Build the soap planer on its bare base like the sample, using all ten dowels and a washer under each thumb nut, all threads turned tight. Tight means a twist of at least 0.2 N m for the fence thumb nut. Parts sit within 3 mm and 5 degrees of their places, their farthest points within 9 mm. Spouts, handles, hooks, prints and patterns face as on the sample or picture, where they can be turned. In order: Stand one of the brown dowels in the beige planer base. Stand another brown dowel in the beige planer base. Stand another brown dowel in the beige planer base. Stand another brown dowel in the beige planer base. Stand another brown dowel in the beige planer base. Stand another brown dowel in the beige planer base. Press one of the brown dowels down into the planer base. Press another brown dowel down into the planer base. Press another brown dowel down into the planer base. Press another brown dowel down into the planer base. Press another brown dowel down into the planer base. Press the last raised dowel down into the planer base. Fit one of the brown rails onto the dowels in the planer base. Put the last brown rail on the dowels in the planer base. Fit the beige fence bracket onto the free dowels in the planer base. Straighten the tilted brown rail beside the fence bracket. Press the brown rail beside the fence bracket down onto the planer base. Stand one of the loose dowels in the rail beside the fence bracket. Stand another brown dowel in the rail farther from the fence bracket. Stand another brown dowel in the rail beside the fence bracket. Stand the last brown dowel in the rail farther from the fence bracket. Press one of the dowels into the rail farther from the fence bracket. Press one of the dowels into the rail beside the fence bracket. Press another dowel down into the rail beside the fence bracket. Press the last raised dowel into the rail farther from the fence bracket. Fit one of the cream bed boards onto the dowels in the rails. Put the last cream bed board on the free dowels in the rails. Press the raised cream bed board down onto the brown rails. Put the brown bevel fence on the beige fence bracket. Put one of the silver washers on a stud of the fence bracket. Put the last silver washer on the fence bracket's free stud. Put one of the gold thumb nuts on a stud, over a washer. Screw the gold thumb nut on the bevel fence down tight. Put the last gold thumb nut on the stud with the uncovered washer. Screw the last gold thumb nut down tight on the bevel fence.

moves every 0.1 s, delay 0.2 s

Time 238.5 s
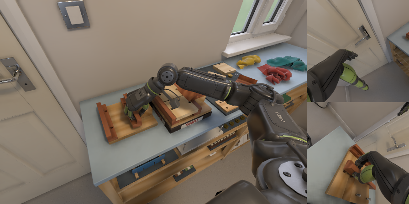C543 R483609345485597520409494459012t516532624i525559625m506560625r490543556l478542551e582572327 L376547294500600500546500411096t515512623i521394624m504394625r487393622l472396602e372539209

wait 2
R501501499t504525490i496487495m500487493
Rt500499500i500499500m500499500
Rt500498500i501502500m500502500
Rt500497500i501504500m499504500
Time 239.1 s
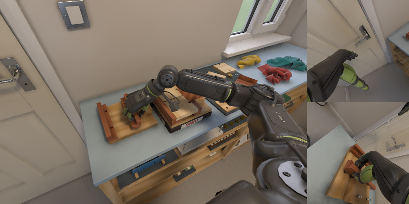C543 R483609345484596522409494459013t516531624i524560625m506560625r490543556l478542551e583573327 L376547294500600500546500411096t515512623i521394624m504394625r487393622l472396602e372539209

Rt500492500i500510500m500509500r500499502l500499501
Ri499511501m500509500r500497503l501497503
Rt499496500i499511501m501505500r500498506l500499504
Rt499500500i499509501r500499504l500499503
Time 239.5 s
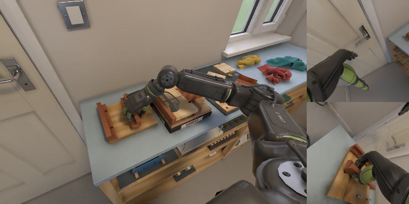C543 R483609345484596522409494460026t516525624i525565624m505567625r490542557l478541551e583573327 L376547295500600500546500411096t515512623i521394624m504394625r487393622l472396602e372539209

Ri499506500r500500503l500501504
Rt500501500r500500502l501499504
Rt500501500i500497500r500500502l501499504
Ri500494500r500500502
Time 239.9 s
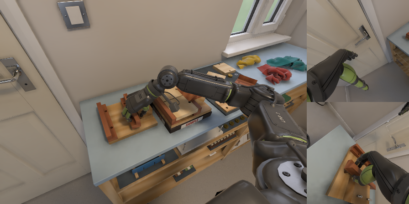C543 R483610345484596522409494460034t515523624i523575625m506570625r490540562l478540556e583573327 L376547295500600500546500411096t515512623i521394624m504394625r487393622l472396602e372539209

Rr500500502
R501494500i500495500r500500502
R502487500r500500502
R500479502499500500500
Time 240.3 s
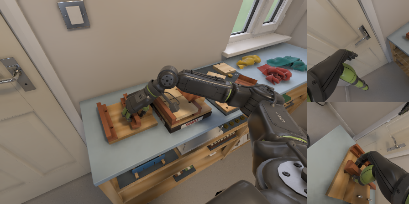C543 R483609345484596522409494460031t515524624i523571625m506570625r490540565l479539559e583573327 L376547295500600500546500411096t515512623i521394624m504394625r487393622l472396602e372539209

R497474506i501500500
R492475517497499498500i500501500
R486482532494499496500
R481490542492499496500
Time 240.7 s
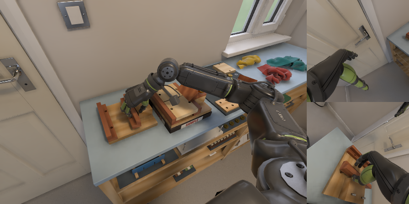C543 R482601347484597521409494460030t515524624i524569625m506570625r490540566l479539559e579569330 L376547295500600500546500411096t515512623i521394624m504394625r487393622l472396602e372539209

R479495545492498496500
R481498543492498495500
R483501539493499495500
R487505530495500497500
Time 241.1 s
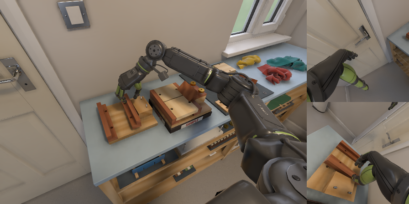C543 R474597364490599508410495458030t515524624i523569625m506570625r490540566l479539559e557567336 L376547295500600500546500411096t515512623i521394624m504394625r487393622l472396602e372539209

R492509521497500498500
R497510513
R500508505
R501505501
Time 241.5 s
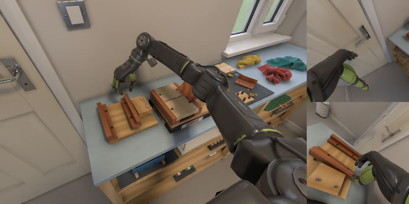C543 R468600376495600500410495457030t515524624i523569625m506570625r490540566l479539559e542564337 L376547294500600500546500411096t515512623i521394624m504394625r487393622l472396602e372539209

R501502499
hold
hold
hold
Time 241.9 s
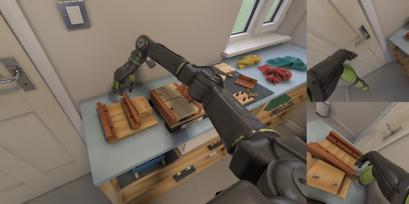C543 R468602376495600501410496457030t515524624i523569625m506570625r490540566l479539559e542565337 L376547294500600500546500411096t515512623i521394624m504394625r487393622l472396602e372539209

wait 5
R502501500500500499500
R502503500
R501507500500501499500
R501511500e499501500
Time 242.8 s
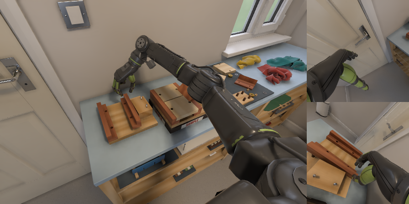C543 R468603377496600501410497457030t515524624i523569625m506570625r490540566l479539559e542565337 L376547294500600500546500411096t515512623i521394624m504394625r487393622l472396602e372539209

R501513499
R501512500
R501512499
R501510499
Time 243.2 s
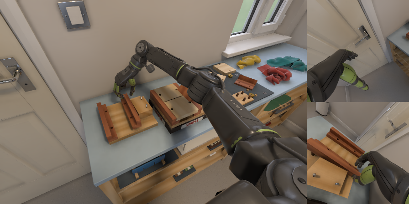C543 R468609377497600500409497458030t515524624i523569625m506570625r490540566l479539559e542566336 L376547294500600500546500411096t515512623i521394624m504394625r487393622l472396602e372539209

R501507499
R501504500
hold
hold
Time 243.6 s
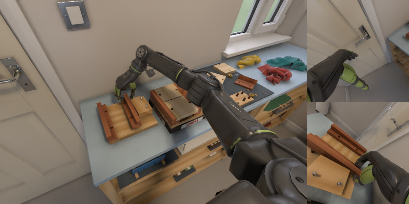C543 R468612377496600501409497458030t515524624i523569625m506570625r490540566l479539559e542568336 L376547294500600500546500411096t515512623i521394624m504394625r487393622l472396602e372539209

hold
Rt500505500i500495500m500496500
hold
Rt500505500i500495500m500495500
Rt500504500i500494500m500495500
Rt500504500i500495500m500495500
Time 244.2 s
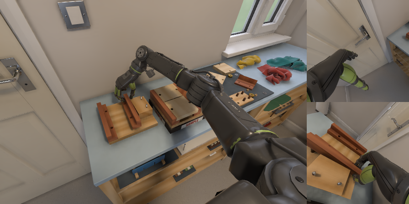C543 R468613377496600501409497458022t515528624i523565626m506566625r490540566l479539559e542568336 L376547294500600500546500411096t515512623i521394624m504394625r487393622l472396602e372539209

Rt500504500i500494500m500495500
Rt500501500i500498500m501500500
Rt501514495i499492497m500495497r500500499l500501499
Rt503527489i498486494m499489494r500500497l501500497
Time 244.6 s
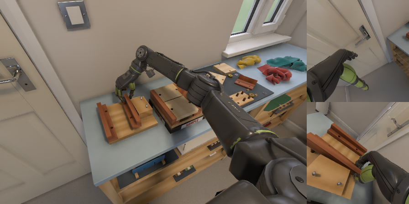C543 R468612377496600501409497458015t515531625i524561626m507562625r490540566l479539559e542568336 L376547294500600500546500411096t515512623i521394624m504394625r487393622l472396602e372539209

Rt504535483i497481492m499484492l501500497
Rt504534484r500500497l501500497
Ri496481492r500500497l500500497
Rm498484493r500500497
Rr500500497l500500498
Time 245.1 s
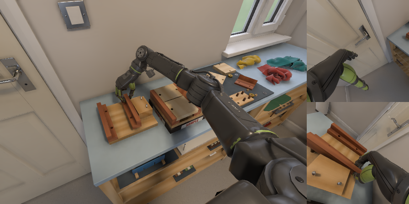C543 R468613377496600501409497458013t516533624i525561626m508561624r490540562l479539555e542568336 L376547294500600500546500411096t515512623i521394624m504394625r487393622l472396602e372539209

Rr500500497l500501498
R501498499
R501497499501499501500
R501495499502500501500m499484492r500501498l500501499
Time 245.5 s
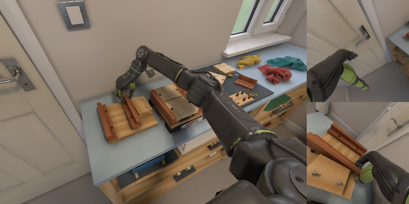C543 R468613377496600501409497458013t515533624i524561626m506561625r490540558l479540553e542568336 L376547294500600500546500411096t515512623i521394624m504394625r487393622l472396602e372539209

R502493498503500502500
R502492498
R501494498501500501500r499501499l500501499
hold
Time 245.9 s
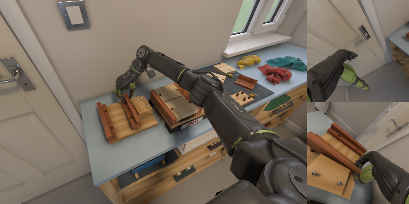C543 R468611376495600504409497458013t516533624i524561626m507561625r491541557l478541552e544569336 L376547294500600500546500411096t515512623i521394624m504394625r487393622l472396602e372539209

hold
R501495499502500501500r500502499
R502493498503500502500
hold
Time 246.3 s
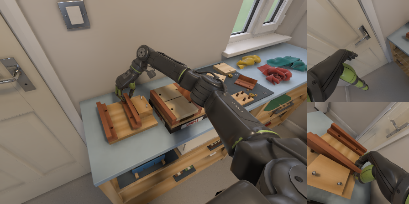C543 R468611376494600505409497458013t516533624i524561626m507561625r490542556l478542551e545569336 L376547294500600500546500411096t515512623i521394624m504394625r487393622l472396602e372539209

hold
hold
hold
R501498500 L504493500500501500500
R501499500499500499500 L508489501501504500500
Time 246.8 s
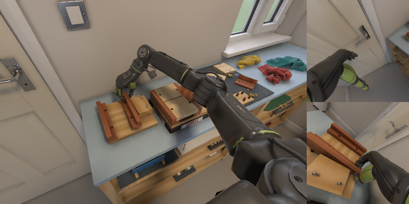C543 R468610376493600506409496458013t516533624i524561626m507561625r490543556l478542551e547569336 L376547294500600500546500411096t515512623i521394624m504394625r487393622l472396602e372539209

R501500500498500499500 L515495504501508501500
R500501500498500499500 L522506507502512501500
R500501500498500499500 L529513510502516501500
R501501499498500499500 L533516511502518500500
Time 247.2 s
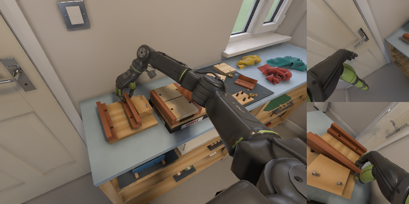C543 R468611377494600504409496458013t515533624i524561626m507561625r490543556l478542551e545569336 L380546296499600501538502408096t515512623i521394624m504394625r487393622l472396602e372539210

R501501499498500499500 L534516512503518500500
R501501499498500499500 L534517511503519500500
L534517511503519500500
L534517512503519500500
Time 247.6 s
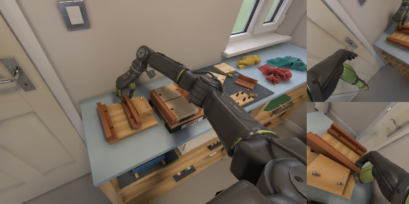C543 R468613377496600501409497458013t515533624i524561626m507561625r490543556l478542551e542569336 L394553301499600505513505401096t515512623i521394624m504394625r487393622l472396602e372542212

L533517512502519500500
L533517512502519499500e501506514
L533517511503518499500e501507513
Rt505534484i496480492 L533517511503518499500e502509517
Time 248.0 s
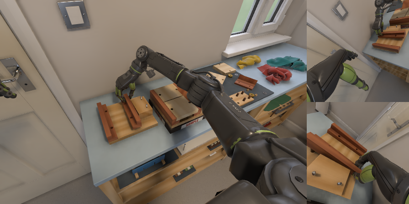C543 R468613377496600501409497458013t515533624i524560626m507561625r490543556l478542551e542569336 L408561307501600508484508402096t515512623i521394624m504394625r487393622l472396602e372546218

L533517512503519499500e503509520
L533517512503519498500
L533517512502519498500
L533517512502519498500
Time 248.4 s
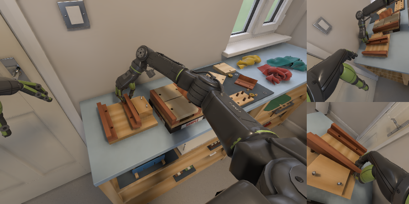C543 R468612377496600501409497458013t516533624i525560626m507561625r490543556l478542551e542569336 L422569313505599511457513411096t515512623i521394624m504394625r487393622l472396602e373550225

L533517512502518499500
L533517511503518498500
L532517511502519498500
L532516512502519498500
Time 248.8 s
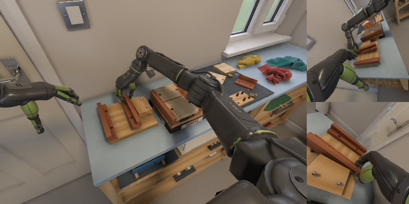C543 R468613377496600501409497458013t516533624i525560626m507561625r490543556l478542551e542569336 L437577318511599512434516427096t515512623i521394624m504394625r487393622l472396602e376556237

L533516512502518498500
L533517512502518498500e517514528
L532517512502519498500e521512531
L532517512501519497500
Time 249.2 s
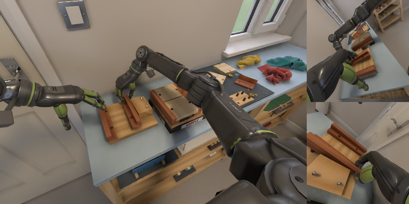C543 R468613377496600501409497458013t516533624i525560626m507561625r490543556l478542551e542569335 L451584324517598510417520448096t515512623i521394624m504394625r487393622l472396602e383562249

L533517512501518497500
L533518512501518498500
L533520513501519498500
L532523513501519497500
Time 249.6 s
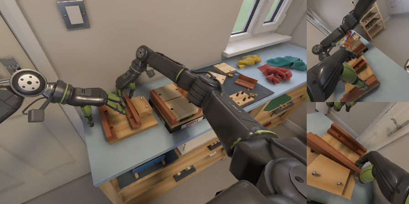C543 R468612376496600501409497458013t516533624i525560626m507561625r490543556l478542551e542569335 L467593330524597505406524477096t515512623i521394624m504394625r487393622l472396602e394568262

L529526511501517497500
L525526509501514498500
L518524506501510499500
L512521503501507499500e519505509
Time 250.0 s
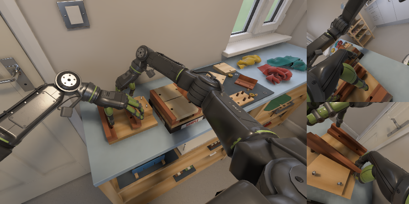C543 R468612376496600501409497458013t516533624i525560626m507561625r490543556l478542551e542569335 L478603335528596500404528500096t515512623i521394624m504394625r487393622l472396602e410575273

L505515501
L501508500
hold
hold
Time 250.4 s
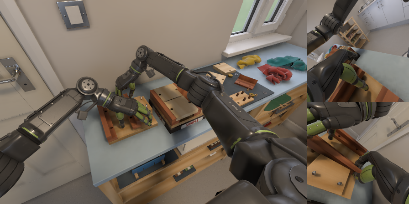C543 R468612376496600501409497458013t516533624i525560626m507561625r490543556l478542551e542569335 L483612337529596498405529508096t515512623i521394624m504394625r487393622l472396602e415577275

hold
L499499499
Rt506534484
hold
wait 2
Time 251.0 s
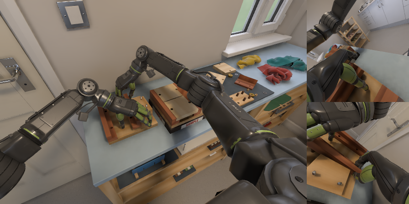C543 R468612376496600501409497458013t516533624i525560626m507561625r490543556l478542551e542569335 L482612337529596498405529508096t515512623i521394624m504394625r487393622l472396602e415577275

hold
L500502498
L499505498
L499506499
L499506499
L499506498
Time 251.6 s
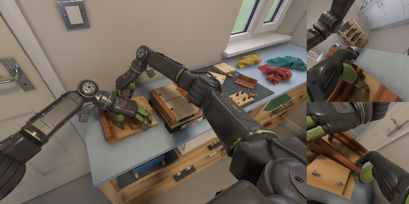C543 R468612376496600501409497458013t516533624i525560626m507561625r490543556l478542551e542569335 L482614337529596498405529508096t515512623i521394624m504394625r487393622l472396602e415578275

L499507498
R500498498 L498510499500500501500
R500497498501499500500 L498512499
R501495498502499501500 L497512498
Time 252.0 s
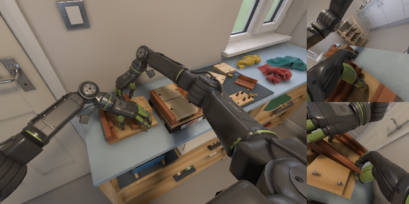C543 R468612377496600501409497458013t516533624i525560626m507561625r490543556l478542551e541569336 L482615337527596499404527508096t515512623i521394624m504394625r487393622l472396602e416578276

R501494497502500501500 L497512498
R500492497503500501500
R500491497503500502500
hold
